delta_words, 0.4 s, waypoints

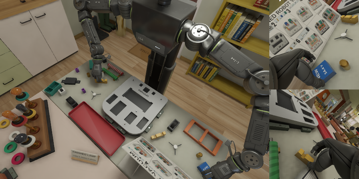R -213 765 626, 0 100 0, -5 0 -100, 26, tips 12 20 104, 20 58 105, 5 59 105, -8 34 56, -18 33 50. L 394 750 58, 0 100 0, 89 0 45, 64, tips 13 -1 104, 20 -77 106, 5 -77 105, -8 -34 55, -18 -33 50. Base. Camera 813, 3 82 57, 100 -4 0

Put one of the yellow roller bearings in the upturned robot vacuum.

R down 13 tipaway 0t500500501i500500500m500500500r500500500l500500500 L right 0 tipaway 0 open 1t500500500i500500500m500500500r500500500l500501500
